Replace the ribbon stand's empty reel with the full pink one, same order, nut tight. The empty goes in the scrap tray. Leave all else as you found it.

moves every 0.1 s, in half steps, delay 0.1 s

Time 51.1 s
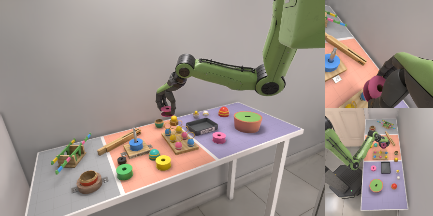C523 R503588452505600505430500571046t515514625i521576626m504576626r488571622e590552421

B500500465
R502500501 B499500449
B499500438
R504498500 B500500433
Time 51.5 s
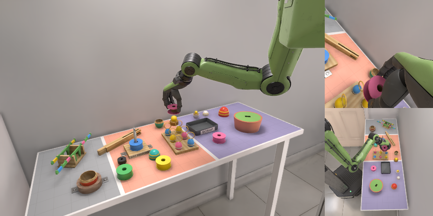C523 R513588459506600504436500577046t515514625i521576626m504576626r488571622e597552420

B501500433
B501500438
B501500448
B501500464
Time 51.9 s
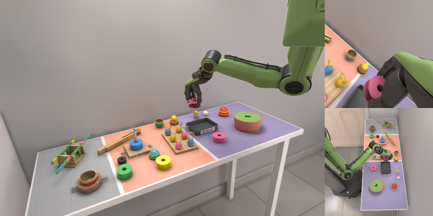C523 R537588471506600503452500588046t515514625i521576626m504576626r488571622e613552417

R498500499 B501500483
hold
R496500500
hold
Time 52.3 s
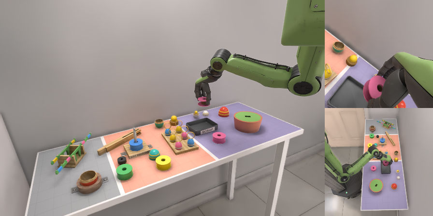C523 R546588474506600503458500591046t515514625i521576626m504576626r488571622e617552416

hold
hold
R503516499500498500500
R503538499500494500500
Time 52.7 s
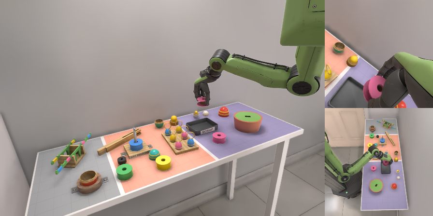C523 R545588474506600503457500590046t515514625i521576626m504576626r488571622e617552416

R503566499500490500500
R503582499500488500500
R503570499500488500500
R500546500
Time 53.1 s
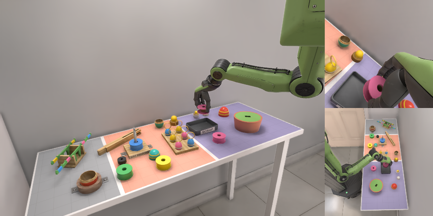C523 R546600474506600503452501588046t515514625i521576626m504576626r488571622e618553413

R498522499502496501500
hold
R500500500500500500500
hold
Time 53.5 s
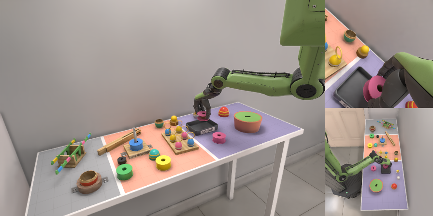C523 R545606474506600504448500586046t515514625i521576626m504576626r488571622e617554411

R500500500
R498508499500498500500
R496518498500496500500
R495532498500494500500
R495542498500492500500
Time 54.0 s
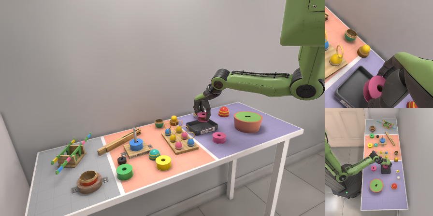C523 R545608474506600504448500585046t515514625i521576626m504576626r488571622e617554411

R496546498500492500500
R498540499500494500500
R500530500
R501518498
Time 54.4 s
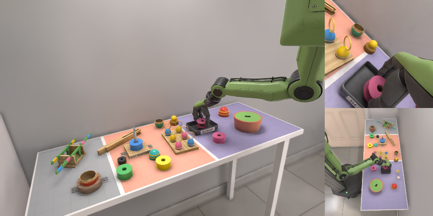C523 R544617474506600504443500582046t515514625i521576626m504576626r488571622e614555409

R501510498
R500506500502498501500
hold
R501502498500500500500
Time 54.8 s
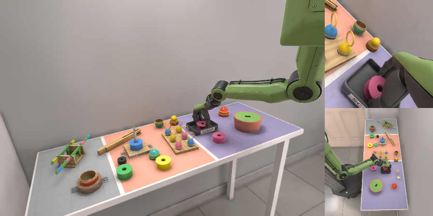C523 R544619474506600504443500582046t515514625i521576626m504575626r488571622e614555409

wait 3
R500500500t500501500i500499500
Ri500499500
R500496500t500499500i500501500m500501500r500501500
R500494500t500497500i500502500m500503500r500503500
